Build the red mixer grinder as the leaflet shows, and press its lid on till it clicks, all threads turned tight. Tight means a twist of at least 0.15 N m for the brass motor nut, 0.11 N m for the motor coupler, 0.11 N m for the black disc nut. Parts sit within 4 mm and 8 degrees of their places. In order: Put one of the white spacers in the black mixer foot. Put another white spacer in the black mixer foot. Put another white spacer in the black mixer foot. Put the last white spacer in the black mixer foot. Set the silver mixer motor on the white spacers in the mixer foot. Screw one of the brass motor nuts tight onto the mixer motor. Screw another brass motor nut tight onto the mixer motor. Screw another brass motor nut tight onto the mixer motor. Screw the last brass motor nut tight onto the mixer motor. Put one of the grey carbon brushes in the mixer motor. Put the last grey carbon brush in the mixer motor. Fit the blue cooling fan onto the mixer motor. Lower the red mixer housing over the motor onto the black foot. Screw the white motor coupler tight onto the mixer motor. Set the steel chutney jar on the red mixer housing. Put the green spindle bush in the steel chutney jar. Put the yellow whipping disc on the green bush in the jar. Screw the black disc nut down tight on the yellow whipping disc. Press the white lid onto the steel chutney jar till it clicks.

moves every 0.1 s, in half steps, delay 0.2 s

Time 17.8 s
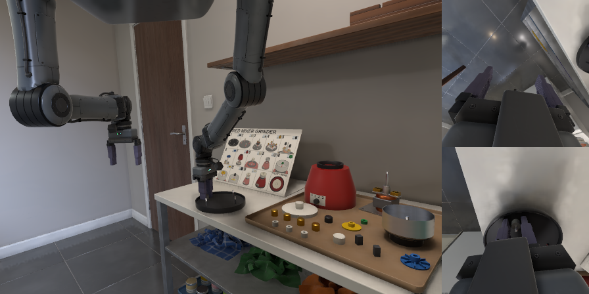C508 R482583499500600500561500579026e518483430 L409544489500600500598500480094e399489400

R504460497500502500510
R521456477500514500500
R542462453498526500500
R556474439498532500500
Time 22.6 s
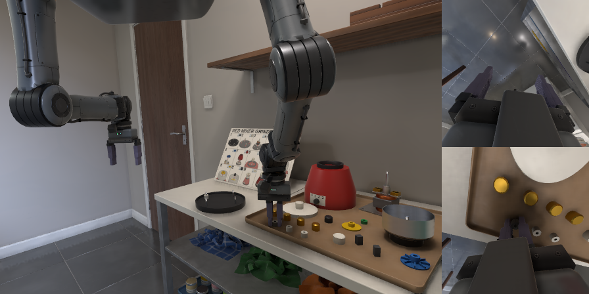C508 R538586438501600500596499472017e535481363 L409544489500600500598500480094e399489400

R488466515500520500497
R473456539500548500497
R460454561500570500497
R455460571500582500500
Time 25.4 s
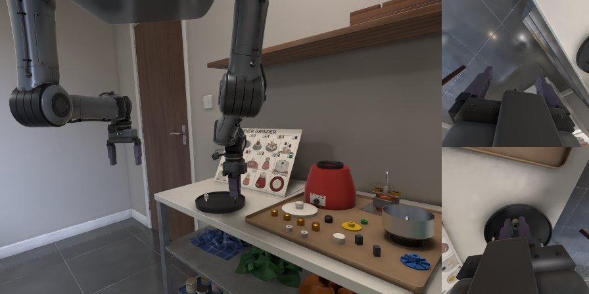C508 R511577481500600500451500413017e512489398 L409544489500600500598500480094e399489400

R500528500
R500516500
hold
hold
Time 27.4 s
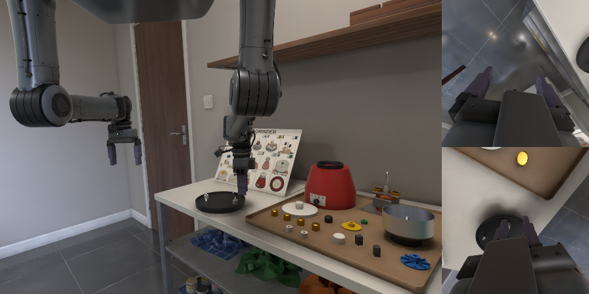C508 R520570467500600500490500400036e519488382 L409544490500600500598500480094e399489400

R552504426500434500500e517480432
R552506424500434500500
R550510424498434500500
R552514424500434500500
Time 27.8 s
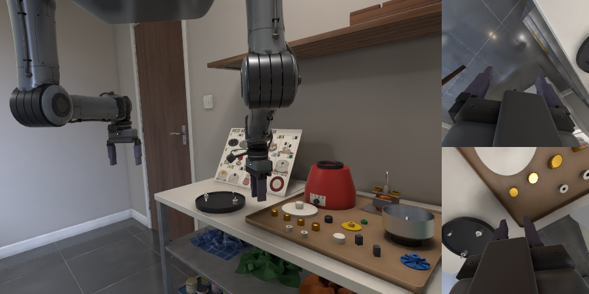C508 R531571451500600500540500408036e522483366 L409544489500600500598500480094e399489400

R554516426500436500500
R550518428500438500500
R540524441500448500500
R530528455498462500500
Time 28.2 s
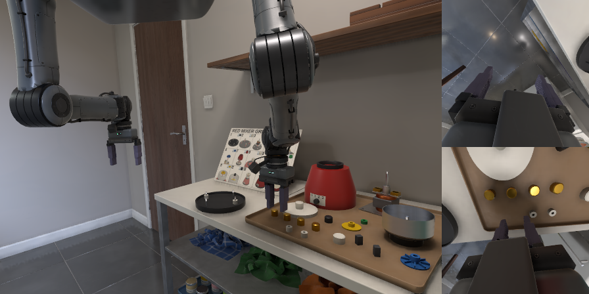C508 R541574436500600500575500434036e526480358 L409544489500600500598500480094e399489400

R515520478498480500500
hold
hold
hold
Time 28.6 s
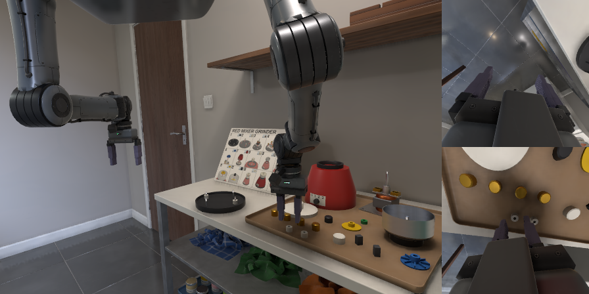C508 R547578428500600500589499454036e534477354 L409544489500600500598500480094e399489400

R500518502502500500496
R500538502
R500538500
R498526500
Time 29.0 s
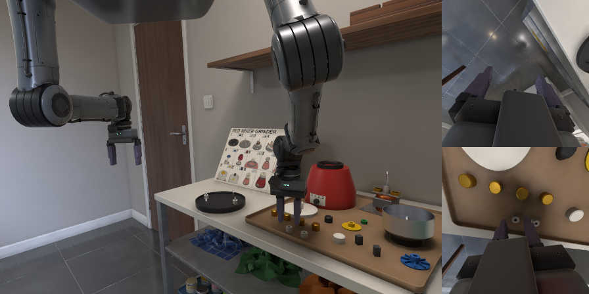C508 R547581429500600500589500454036e534477354 L409544489500600500598500480094e399489400

R500512500
hold
hold
R500500500500500500482
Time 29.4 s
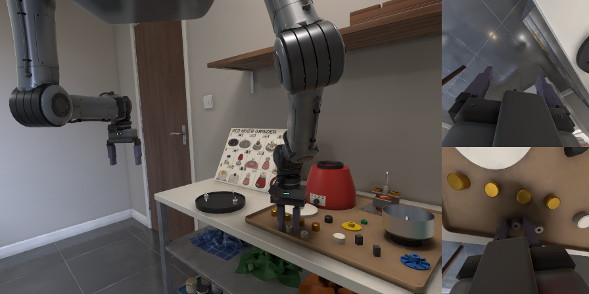C508 R547586429500600500589500454032e536478357 L409544489500600500598500480094e399489400

hold
hold
hold
hold
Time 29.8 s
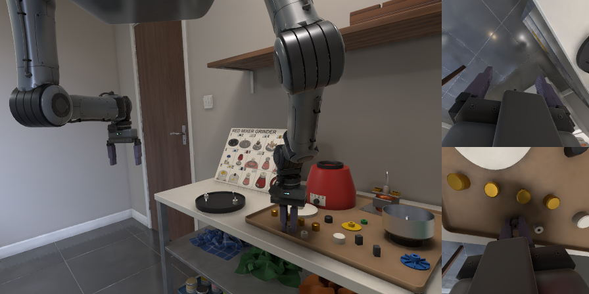C508 R547586429500600501589500454016e536478357 L409544489500600500598500480094e399489400

hold
R500480500
R496462501500496500500
R478456517498472500500
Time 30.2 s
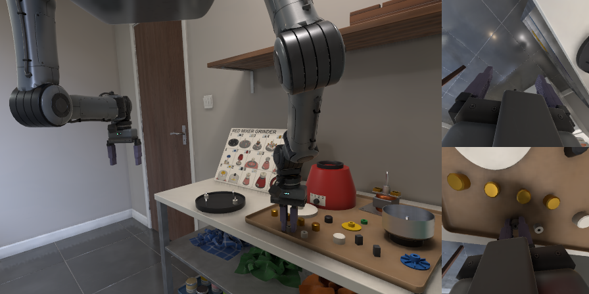C508 R547586429500600500589500454016e536478357 L409544490500600500598500480094e399489400

R455458537498446500500
R441466553500428500500
R433476554500420502500
R430482556500418502500
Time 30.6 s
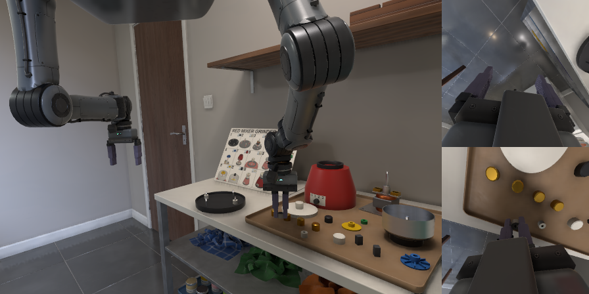C508 R540576434500600500598500480016e538477356 L409544490500600500598500480094e399489400

R430484556500418500500
R432484556500418500500
R432486556500418500500
R430488556500418502500
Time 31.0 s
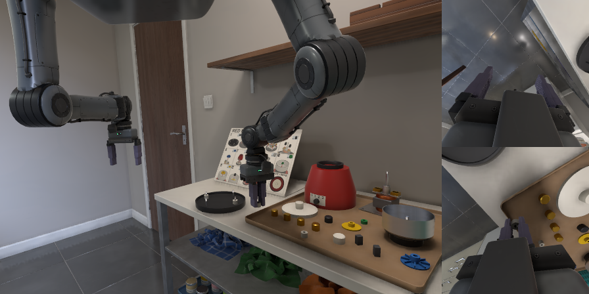C508 R525572446500600500591500542016e549480368 L409544489500600500598500480094e399489400

R430490556500418502500
R430492556500418500500
R432494556500418500500
R430494556498418500500
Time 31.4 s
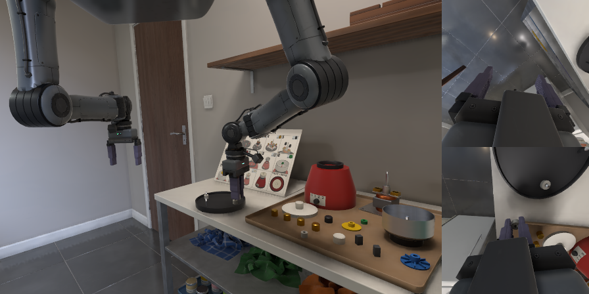C508 R509570459500600500548500588016e550485386 L409544489500600500598500480094e399489400

R430496556498418500500
R430498556500418502500
R435502552500422502500
R446510543500436500500
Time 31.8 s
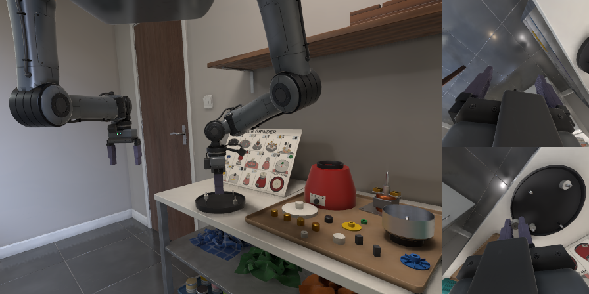C508 R494569471500600500486500599016e545487407 L409544490500600500598500480094e399489400

R461516533500454500500
R480510516500476502500
R496502503500492500500
hold
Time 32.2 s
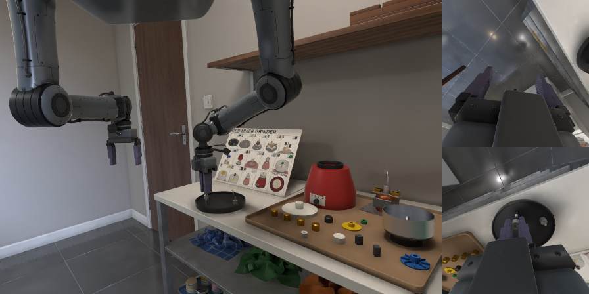C508 R484571480500600500446500584016e540484425 L409544490500600500598500480094e399489400

R500500500
R500502502
R500512500
R500520498500500502500
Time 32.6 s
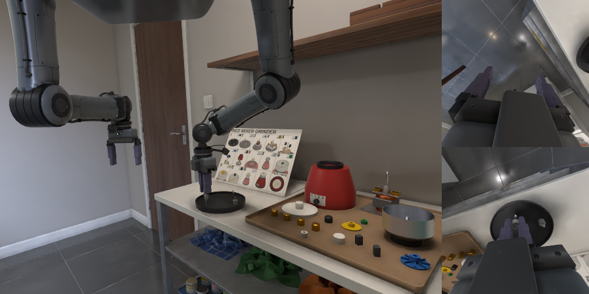C508 R484571480501600500444500583016e539483427 L409544489500600500598500480094e399489400

R500524498
R502524500
R500526500
R500530500
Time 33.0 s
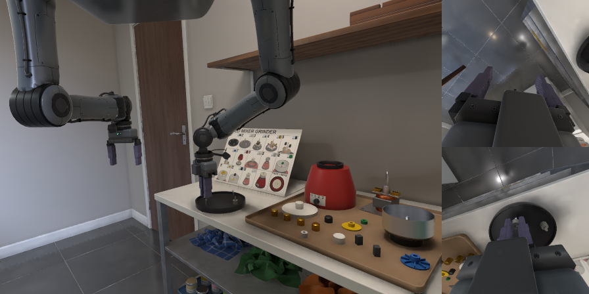C508 R484575479500600500444500583016e539483428 L409544489500600500598500480094e399489400

R500534498
R502528500
R502518500
hold
